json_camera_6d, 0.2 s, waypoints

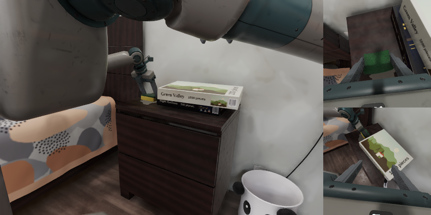R 200 -248 689, -19 58 79, 95 -11 30, 100. L -62 -69 1118, 27 73 63, 81 18 -56, 83. Camera 874, 2 -96 -29
{"right": {"position": [0.200, -0.248, 0.689], "rotation": [-0.260, -0.808, 0.529, 0.948, -0.108, 0.301], "gripper": 0.100}, "left": {"position": [-0.062, -0.069, 1.118], "rotation": [0.521, -0.655, 0.547, 0.811, 0.181, -0.556], "gripper": 0.083}}

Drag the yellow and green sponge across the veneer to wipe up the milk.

{"right": {"position": [0.142, -0.232, 0.730], "rotation": [-0.284, -0.801, 0.527, 0.933, -0.104, 0.345], "gripper": 0.100}, "left": {"position": [-0.079, -0.063, 1.098], "rotation": [0.561, -0.651, 0.512, 0.774, 0.194, -0.603], "gripper": 0.082}}
